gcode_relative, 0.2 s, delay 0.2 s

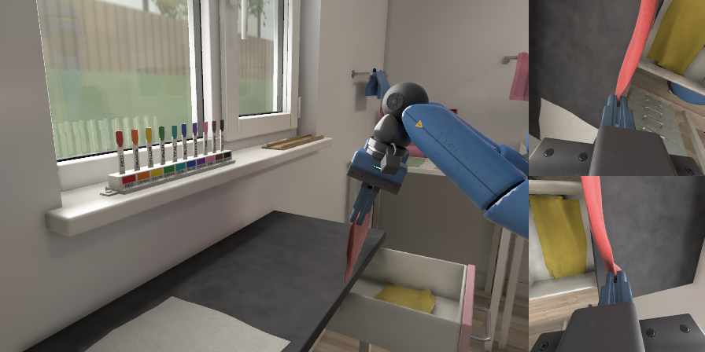R 463 -81 927, 29 5 -96, 95 14 29, 2. L 439 97 927, 30 5 -95, -94 -14 -30, 2. Base. Camera 260 771 1163, 48 -84 -23, -87 -50 0

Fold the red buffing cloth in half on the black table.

T1 G91 G1 X-11.8 Y-14.0 Z-0.7 A0.1 B-0.9 C1.8 S0.0
T2 G91 G1 X-17.1 Y-15.6 Z-1.0 A0.6 B-0.9 C1.8 S0.0
